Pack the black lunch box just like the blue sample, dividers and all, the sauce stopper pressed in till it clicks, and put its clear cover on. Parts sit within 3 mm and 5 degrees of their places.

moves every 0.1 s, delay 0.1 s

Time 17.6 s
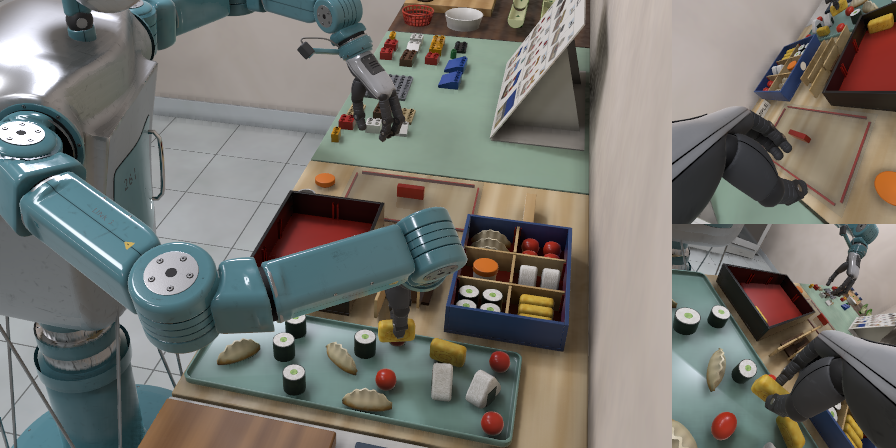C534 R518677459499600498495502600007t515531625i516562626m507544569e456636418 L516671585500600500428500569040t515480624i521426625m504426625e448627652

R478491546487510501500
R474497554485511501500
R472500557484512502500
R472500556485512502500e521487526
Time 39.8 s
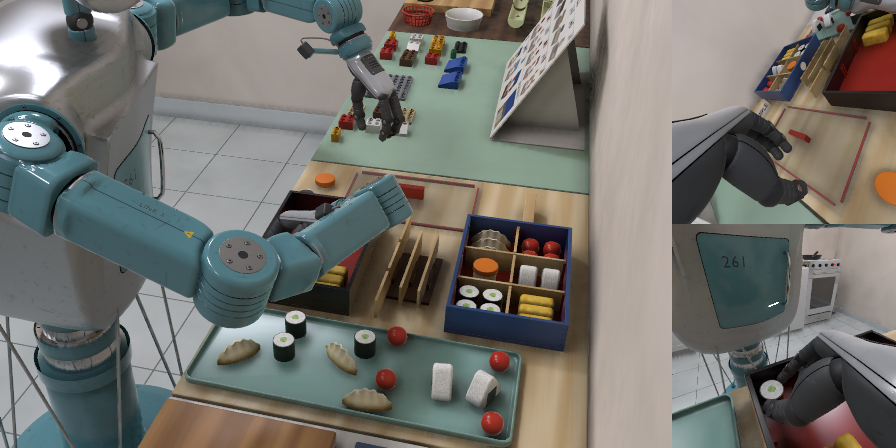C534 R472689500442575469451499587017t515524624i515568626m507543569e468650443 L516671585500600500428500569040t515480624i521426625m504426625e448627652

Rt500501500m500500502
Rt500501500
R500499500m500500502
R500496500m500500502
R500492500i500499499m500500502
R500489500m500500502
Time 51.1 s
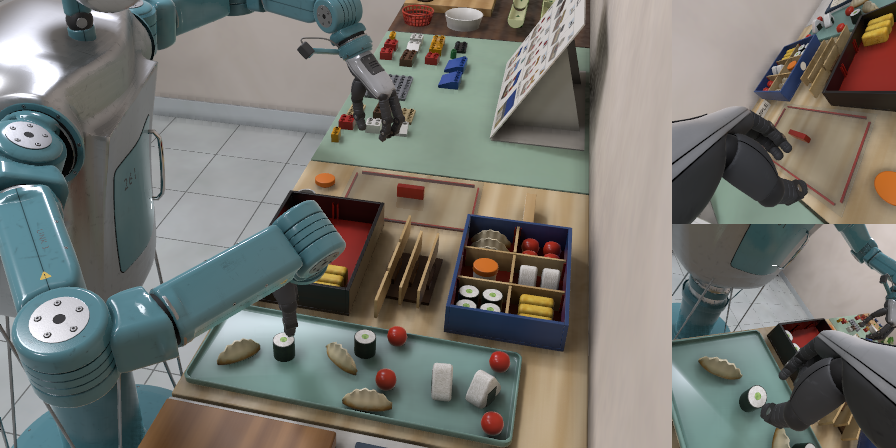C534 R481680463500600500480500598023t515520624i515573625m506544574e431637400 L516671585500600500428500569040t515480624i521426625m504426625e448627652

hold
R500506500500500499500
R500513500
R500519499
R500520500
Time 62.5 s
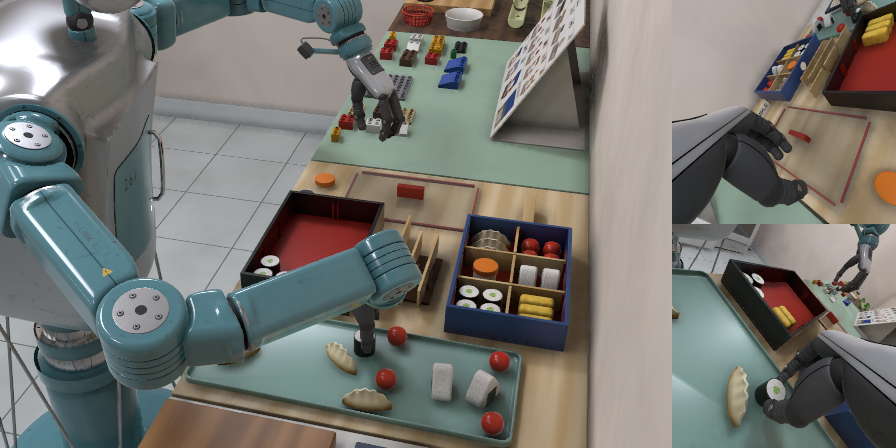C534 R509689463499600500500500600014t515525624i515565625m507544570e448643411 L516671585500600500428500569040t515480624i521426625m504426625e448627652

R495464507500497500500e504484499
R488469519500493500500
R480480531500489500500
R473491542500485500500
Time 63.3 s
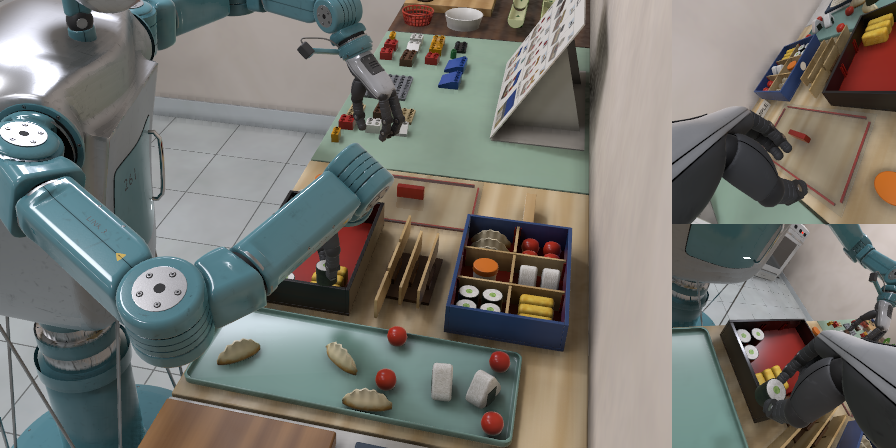C534 R493674487501600499472501596014t515526624i515565625m507544568e454639416 L516671585500600500428500569040t515480624i521426625m504426625e448627652

R475502538500486500500
R481510528500490500500
R488516518500494500500
R494516509
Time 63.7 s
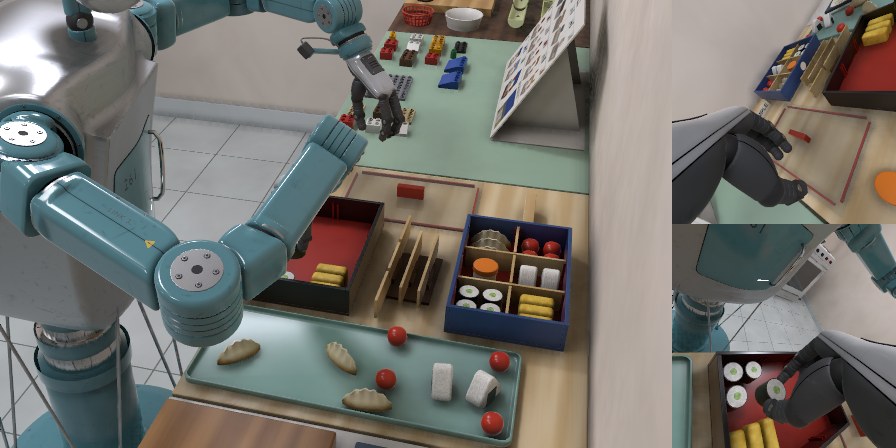C534 R482676504501600499453501588014t515526624i515565625m507544568e461640425 L516671585500600500428500569040t515480624i521426625m504426625e448627652

R498511503501499500500
R500506500
hold
hold
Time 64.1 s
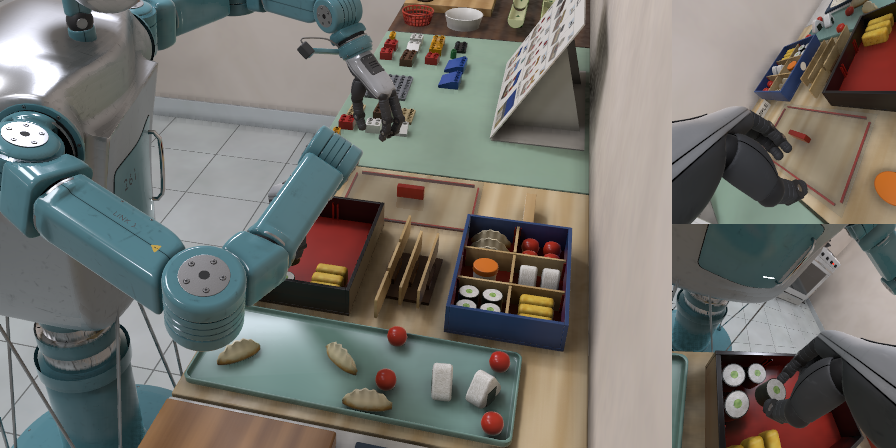C534 R481681506500600499450501587014t515526624i515565625m507544568e461643426 L516671585500600500428500569040t515480624i521426625m504426625e448627652

hold
hold
R500506500
R500512499499500501500
R500516499
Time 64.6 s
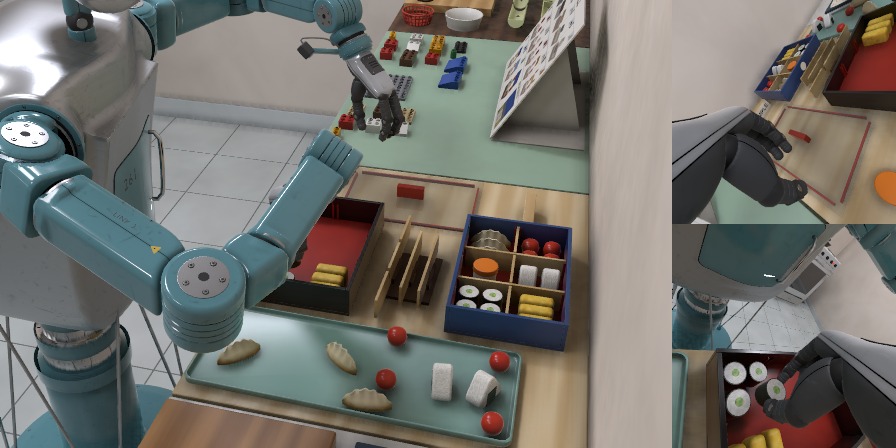C534 R481682506500600499450501587014t515526624i515565625m507544568e461644426 L516671585500600500428500569040t515480624i521426625m504426625e448627652

R500516500
R500512500
R500508500t501503500i500498500
Rt500501500i500499500
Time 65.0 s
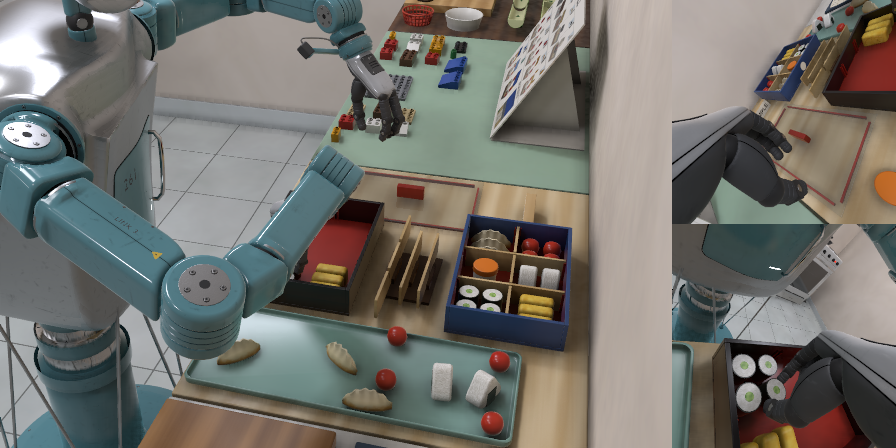C534 R481688506500600499450501587014t515526624i515565625m507544568e460647427 L516671585500600500428500569040t515480624i521426625m504426625e448627652

Rt500499500i500501500
Rt500498500i500501500
R500500500t500498500i500502500
Rt500498500
hold
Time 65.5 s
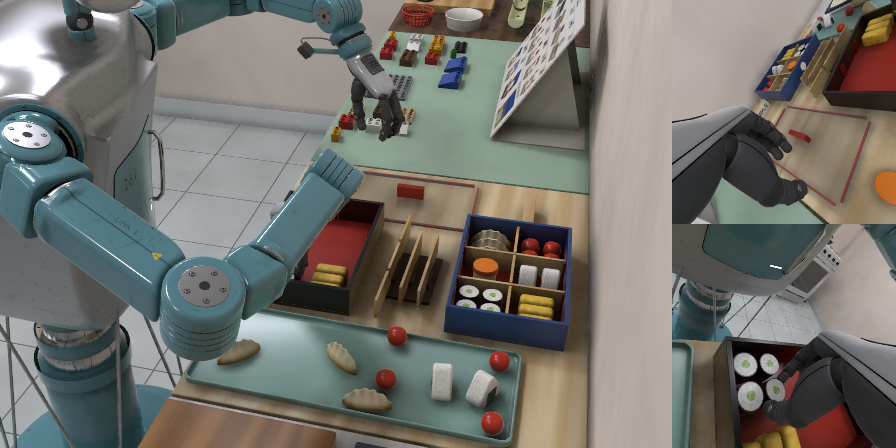C534 R481689506500600499450501587018t515523624i515568625m507544568e460647427 L516671585500600500428500569040t515480624i521426625m504426625e448627652

hold
Rt500501500i500502500m500500502
R500496500
R500492500t500501500i500502500m500500502
R500489500m500500502
R500487500t500499500i500501500m500500502
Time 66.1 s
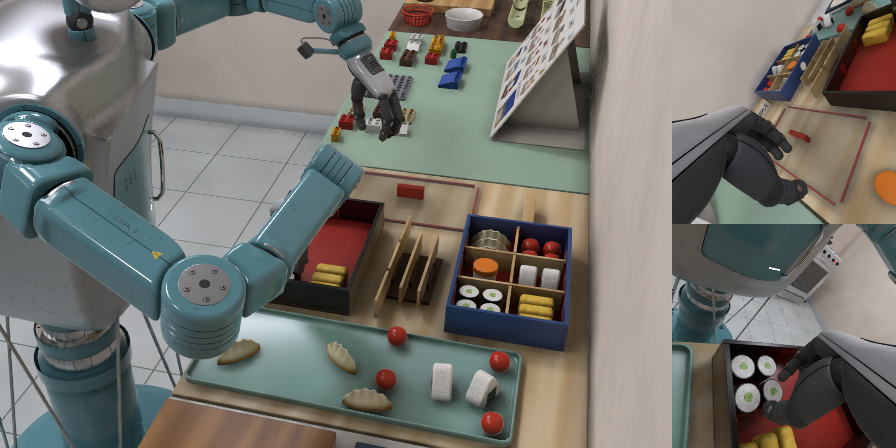C534 R481687506500600499450501587018t515524624i515570626m507543570e460647427 L516671585500600500428500569040t515480624i521426625m504426625e448627652

R500488500m500500502
R500492500m500500502
Rm500500502
R500499500m500500502
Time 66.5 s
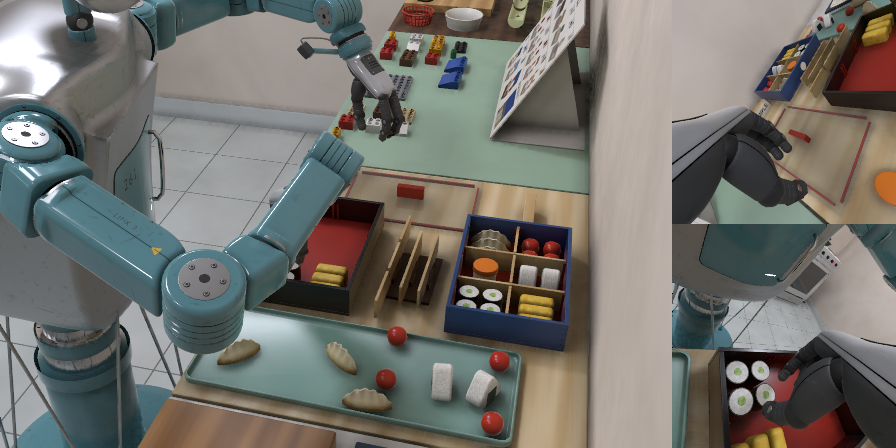C534 R481682506500600499450501587019t515523624i515571626m507543572e461645427 L516671585500600500428500569040t515480624i521426625m504426625e448627652

hold
hold
R500495500
R501490499500501499500i500501500
R506491494501503496500e497491492
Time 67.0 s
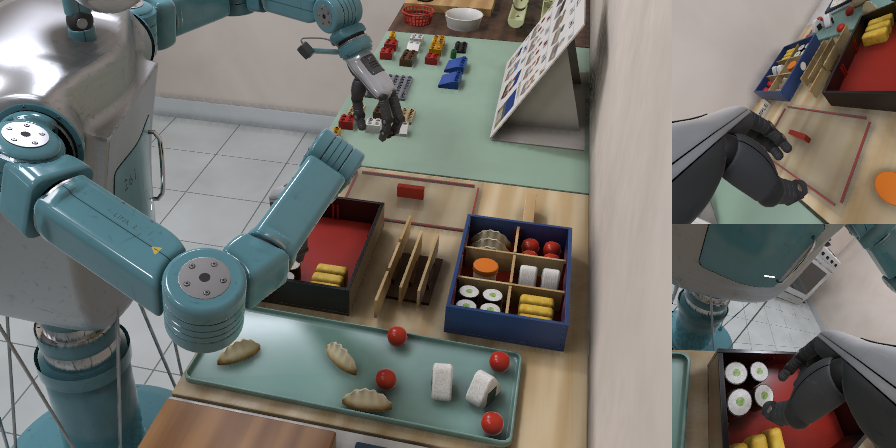C534 R481681506500600499450501587019t515523624i515571626m507543574e461644427 L516671585500600500428500569040t515480624i521426625m504426625e448627652

R512495487502505493500
R520498477504508489500
R527501470505511485500
R532502464505514481500
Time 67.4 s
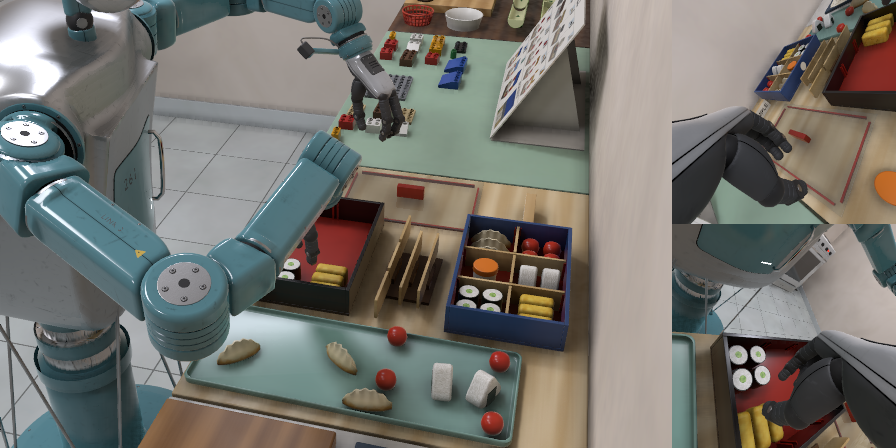C534 R488679499513599502459503591020t515523624i515572626m507543574e457642421 L516671585500600500428500569040t515480624i521426625m504426625e448627652

R535503460506515479500
R536503460506515479500
R534503463505514480500
R530502468504513482500
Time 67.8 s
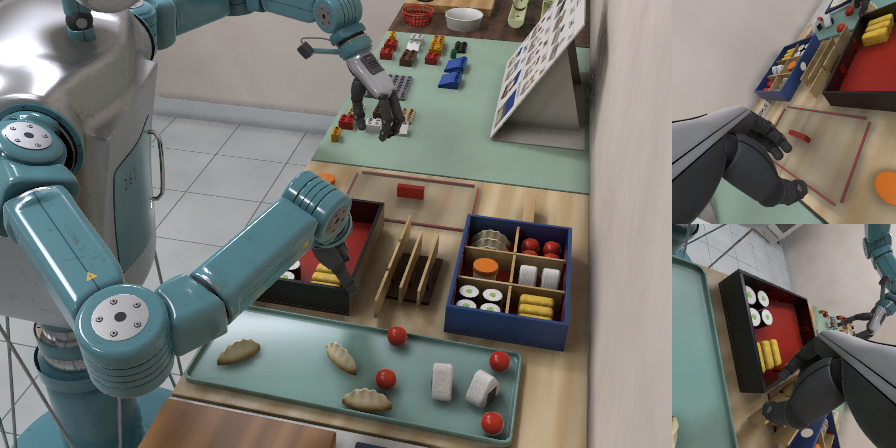C534 R504680482542591504481504598020t515523624i515572626m507543574e443642408 L516671585500600500428500569040t515480624i521426625m504426625e448627652

R526502472504511485500
R521502478504508488500
R516502483503507490500
R510502489501505493500
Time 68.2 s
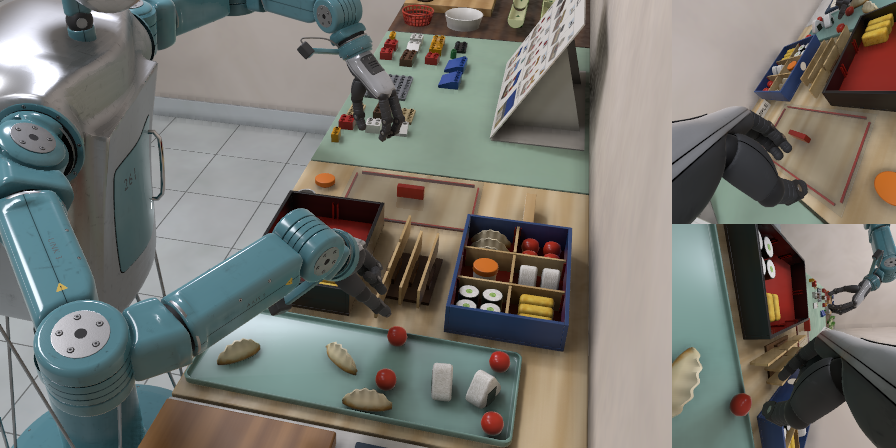C534 R515680471560580501497501600020t515523624i515572626m507543574e434643403 L516671585500600500428500569040t515480624i521426625m504426625e448627652

R506501494501503496500
R503500497
hold
hold
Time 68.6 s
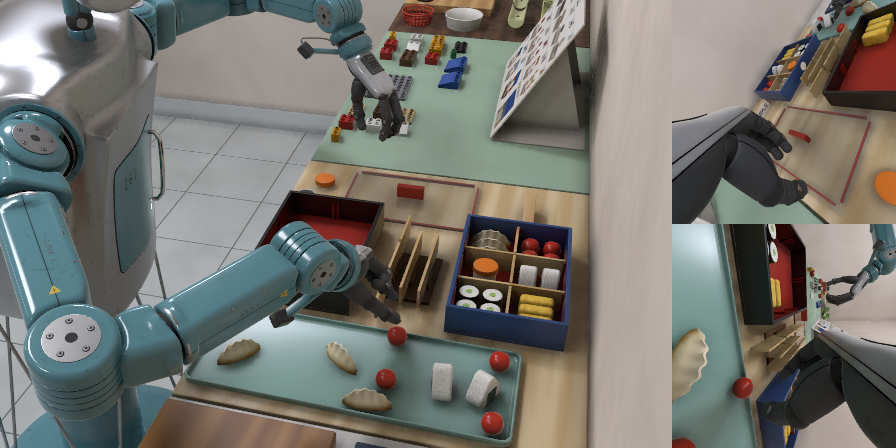C534 R517680468564577500501500600020t515523624i515572626m507543574e432644402 L516671585500600500428500569040t515480624i521426625m504426625e448627652

R500500500
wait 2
R500507499e499499499
R500515499e500501500
R500522499499500500500
R499525500
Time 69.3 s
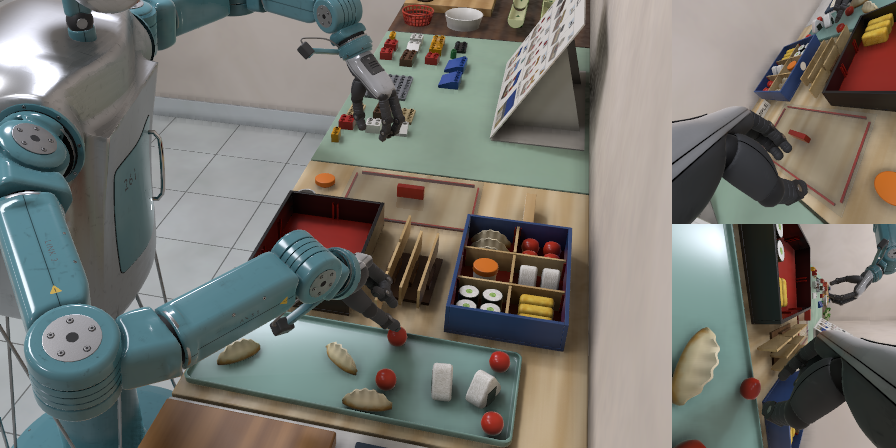C534 R517685468564577500501500600020t515523624i515572626m507543574e432644402 L516671585500600500428500569040t515480624i521426625m504426625e448627652

R499520500
R500513500
R500507500
hold
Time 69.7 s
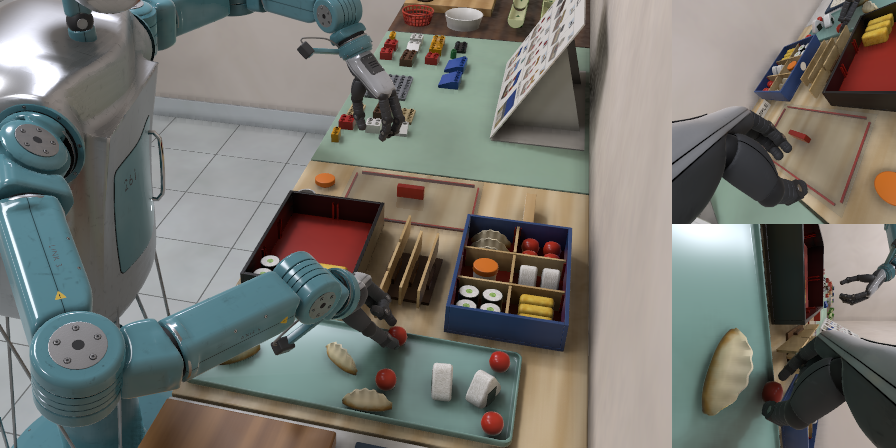C534 R517692468564577499501500600020t515523624i515572626m507543574e431647402 L516671585500600500428500569040t515480624i521426625m504426625e448627652

hold
Rt500502500i500497500
Rt500504500i500495500
Rt500504500i500495500
Rt500504500i500494500
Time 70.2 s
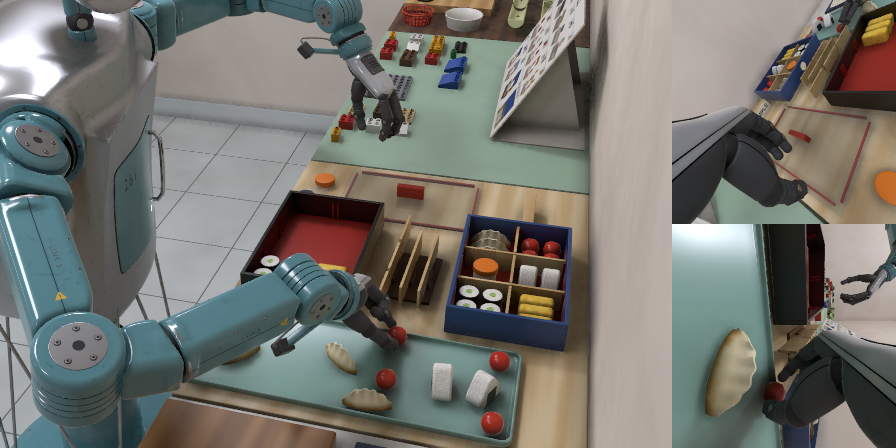C534 R517692468564577499501500600016t515525624i515568626m507543574e431647402 L516671585500600500428500569040t515480624i521426625m504426625e448627652

Rt500503500i500494500
Rt500503500i500494500
Rt500501500i500498499
Rt500503499i500496498m500500498
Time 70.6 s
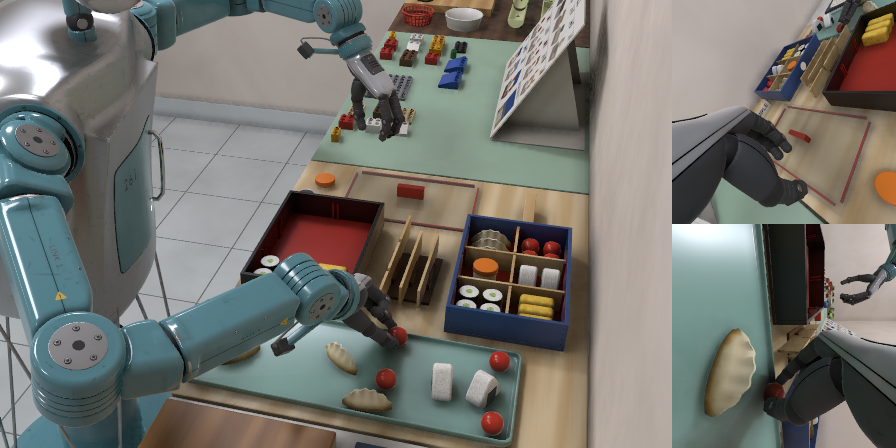C534 R517692468564577499501500600011t515527624i515564626m507543574e431647402 L516671585500600500428500569040t515480624i521426625m504426625e448627652

Rm500500497
Rt500506499i500495499
Rm500500497
Rm500500497
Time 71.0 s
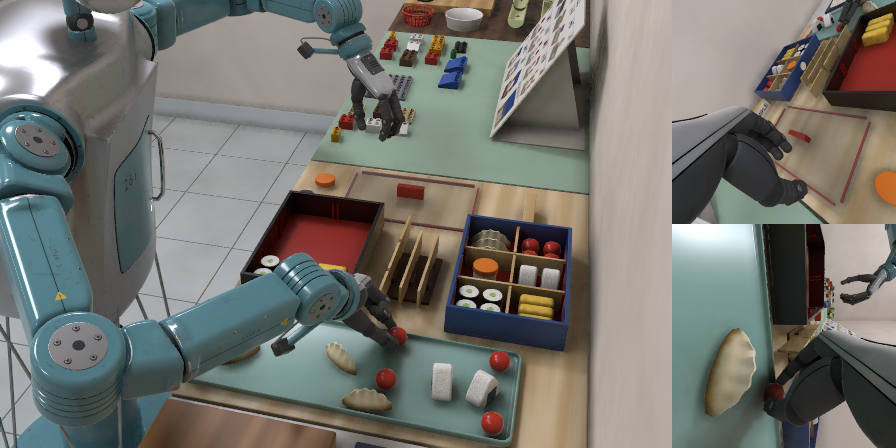C534 R517692468564577499501500600011t515528624i515563625m507543571e431647402 L516671585500600500428500569040t515480624i521426625m504426625e448627652

hold
R500499500
R500494500
R500486500501499500500
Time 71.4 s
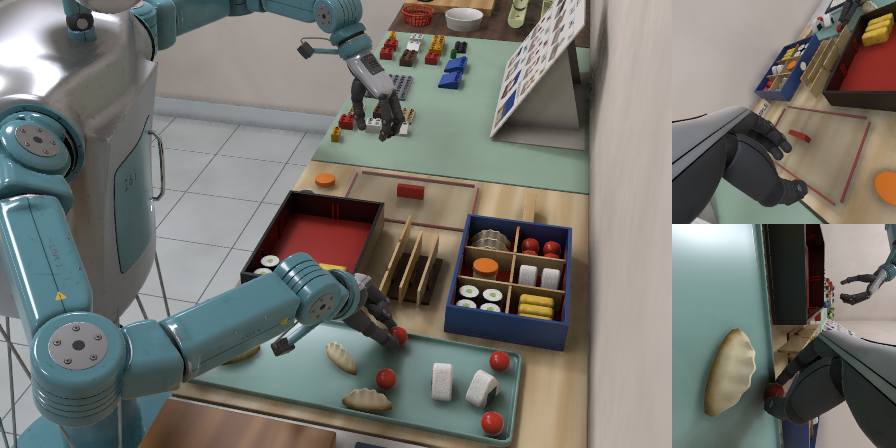C534 R517692468564577499501500600010t515528624i515563625m507544569e431647402 L516671585500600500428500569040t515480624i521426625m504426625e448627652

R500474501
R499466505
R498469517500497500500
R496478529500493500500
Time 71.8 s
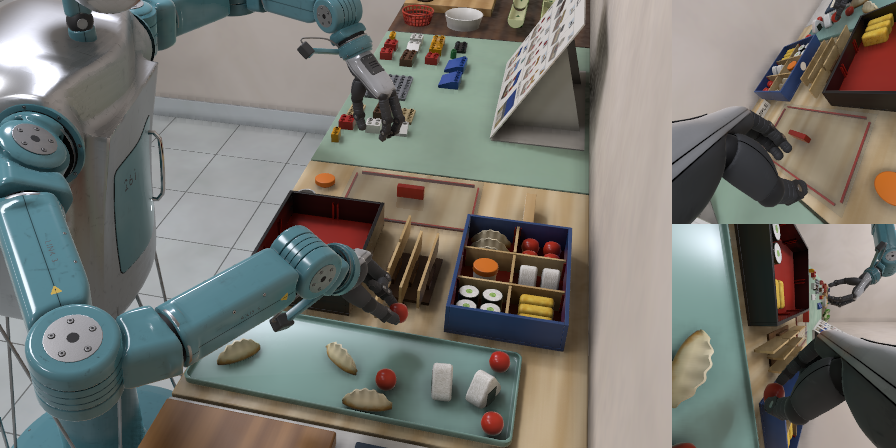C534 R517680469564576501499500600010t515528624i515563625m507544569e432644402 L516671585500600500428500569040t515480624i521426625m504426625e448627652

R495488543500490500500
R494496552500489500500
R492499557500488500500e531507524
R492500557500487500500e531505527
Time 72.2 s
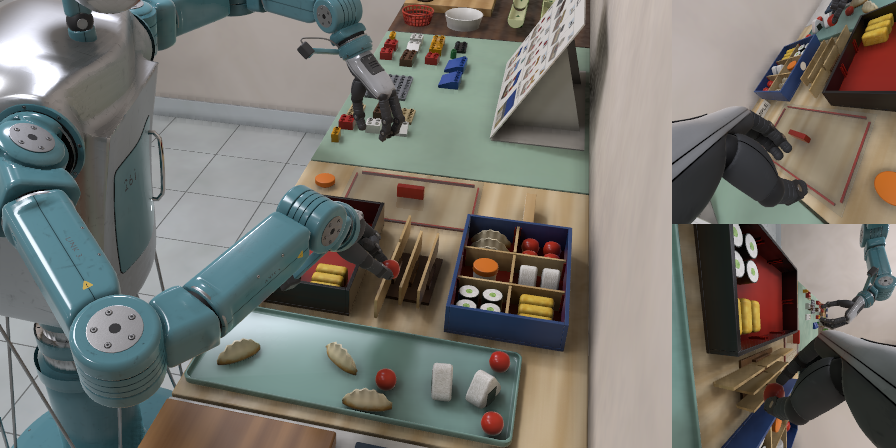C534 R515676489564577510485500599010t515528624i515563625m507544569e441645407 L516671585500600500428500569040t515480624i521426625m504426625e448627652

R492500557500487500500
R492500557500487500500
R492500557500488500500
R493500555500488500500
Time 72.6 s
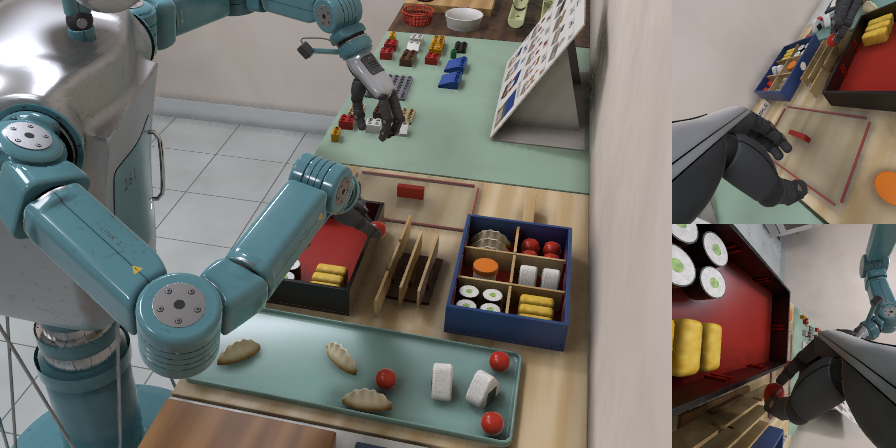C534 R511676514560577522466500594010t515528624i515563625m507544569e454648420 L516671585500600500428500569040t515480624i521426625m504426625e448627652

R493501549500489500500
R494503541500491500500
R496510529500494500500
R498517517501496500500
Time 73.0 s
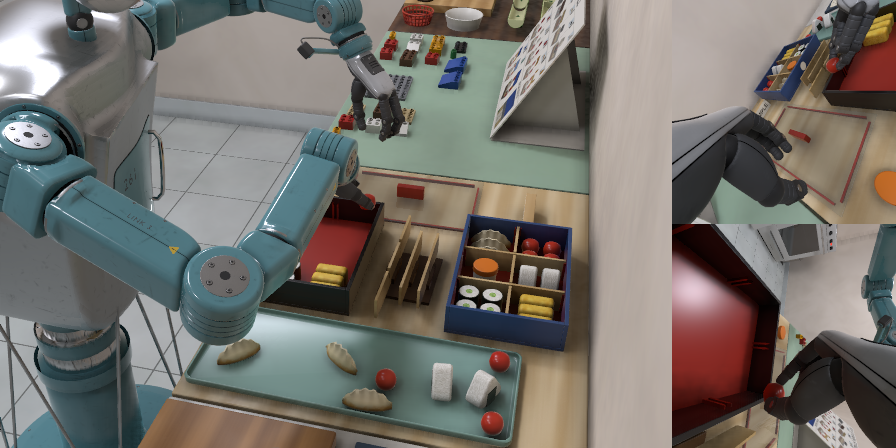C534 R509677535556577530452501588010t515528624i515563625m507544569e464650436 L516671585500600500428500569040t515480624i521426625m504426625e448627652

R499516508
R500511502
hold
R500502500
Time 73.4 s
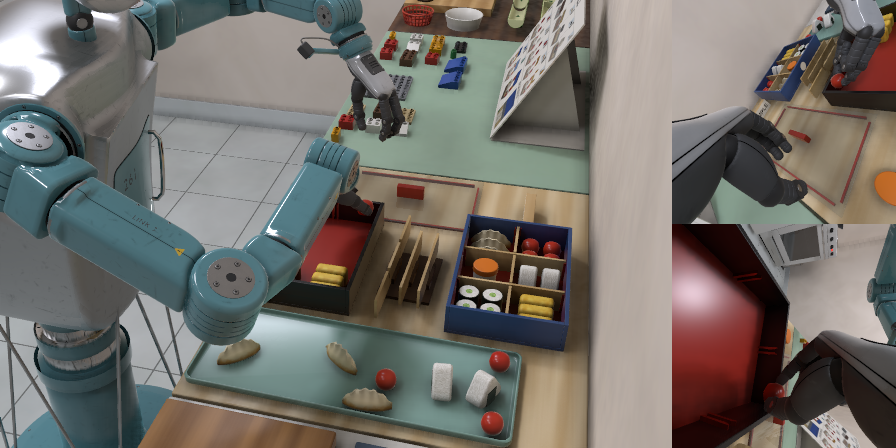C534 R508683538556577532450500587010t515528624i515563625m507544569e464654440 L516671585500600500428500569040t515480624i521426625m504426625e448627652

hold
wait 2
R500505499499499499500
R500511499e499501499
R500516499
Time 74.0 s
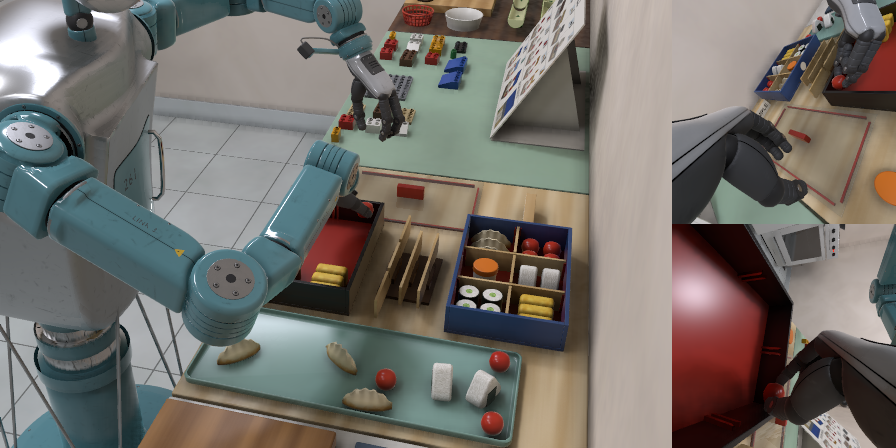C534 R508685538556576532450501586010t515528624i515563625m507544569e464654440 L516671585500600500428500569040t515480624i521426625m504426625e448627652

R500515500
R500513500
R500508500t500503499i500497499
R500504500t500501500i500499500
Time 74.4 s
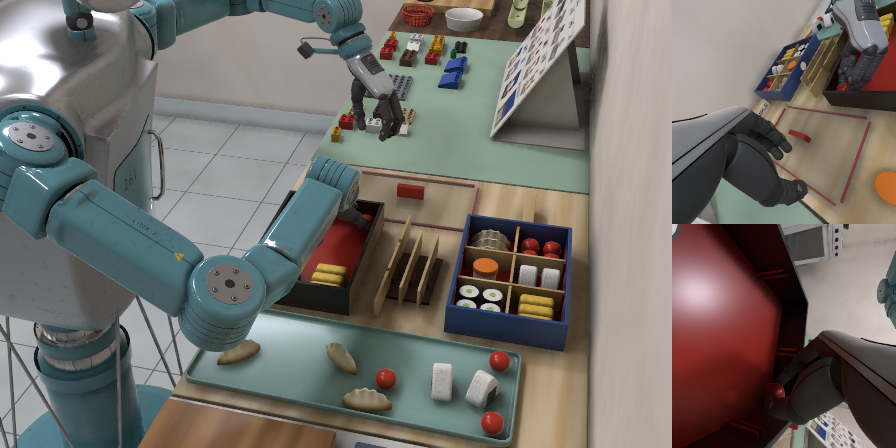C534 R508691537556576532450501586010t515528624i515563625m507544569e463656440 L516671585500600500428500569040t515480624i521426625m504426625e448627652

Rt500499500i500501500
Rt500499500i500501500
Rt500498500i500502500
Rt500497500i500503500
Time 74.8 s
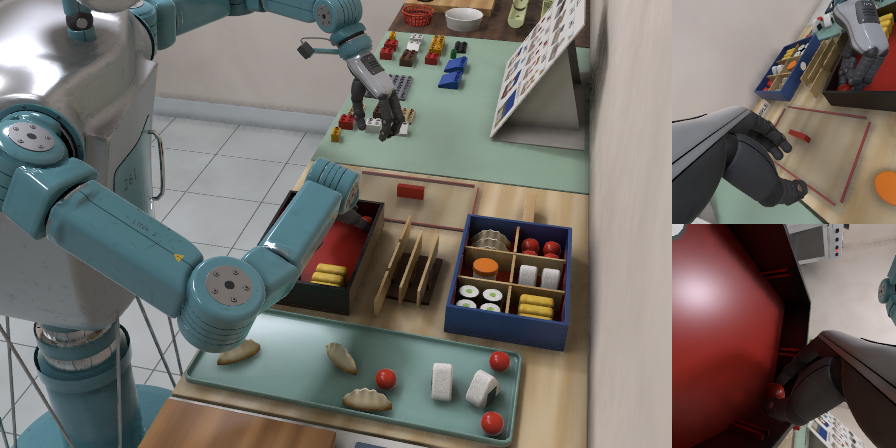C534 R508691537556576532450501586012t515527624i515564626m507544569e463657440 L516671585500600500428500569040t515480624i521426625m504426625e448627652

hold
Rt500499500i500503500m500500502
R500499500t500501500m500499503
R500496500i500501500m500499503
R500492500m499500502
R500489500m499500502
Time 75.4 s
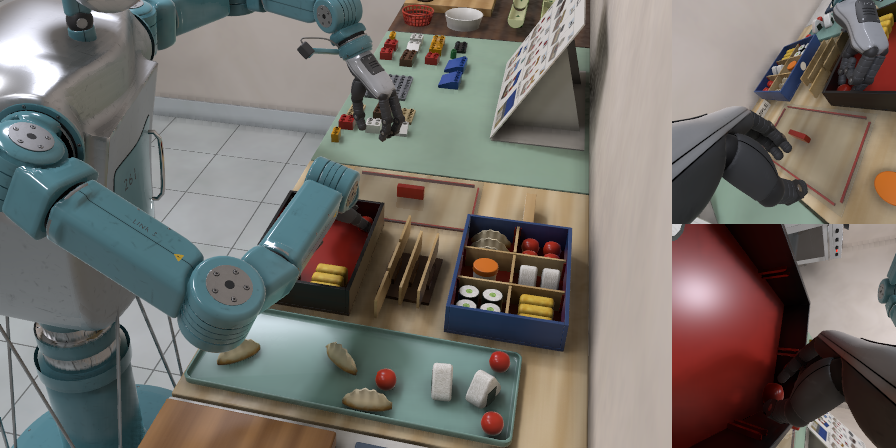C534 R508691538556576532450501586015t515525624i515568626m507543571e463656440 L516671585500600500428500569040t515480624i521426625m504426625e448627652

R500487500
R500489500m500501502
R500492500
hold
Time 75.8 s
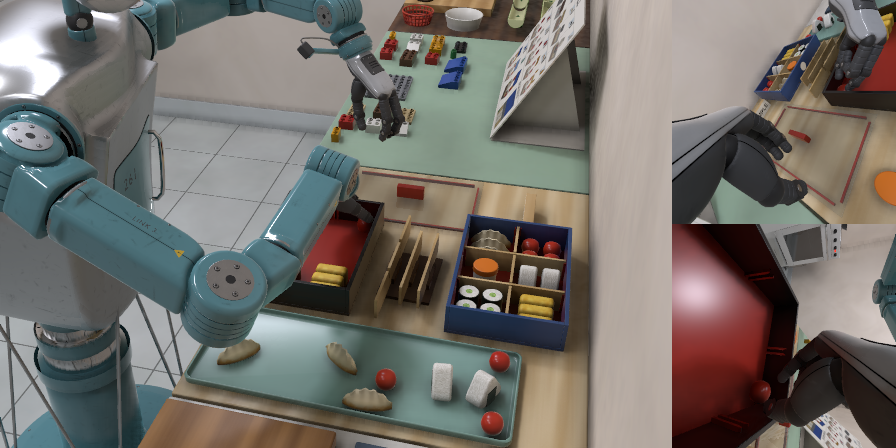C534 R508686538556576532450501586015t515526624i515568626m506543573e464654440 L516671585500600500428500569040t515480624i521426625m504426625e448627652

hold
hold
R500493500
R500486498t500498500i500502500
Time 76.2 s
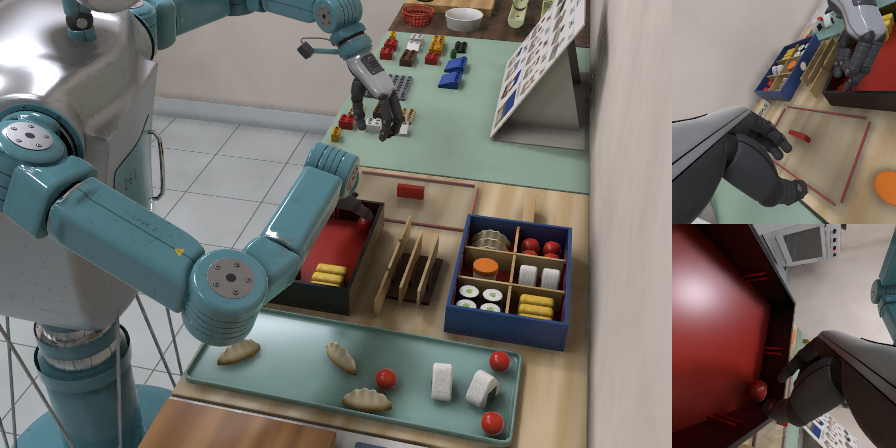C534 R508685537556576532450501586016t515526624i515568626m506544574e464654440 L516671585500600500428500569040t515480624i521426625m504426625e448627652

R501484488499501502500t500497500i500503500
R502488476498501504500
R503493460497501505500
R504498448496501507500
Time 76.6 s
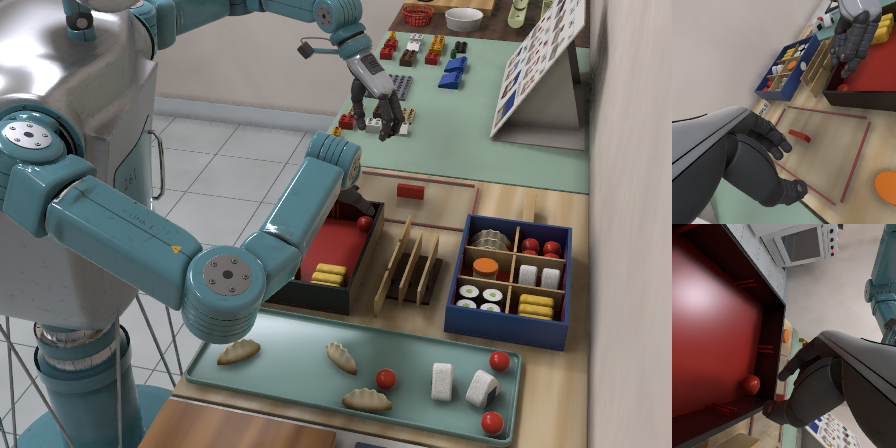C534 R509679532554578530451501587019t515523624i515571626m506544574e464650436 L516671585500600500428500569040t515480624i521426625m504426625e448627652

R504500441496501508500
R504500439496501509500e483489470
R505500438495501509500e484488473
R505501438495501509500e485489477
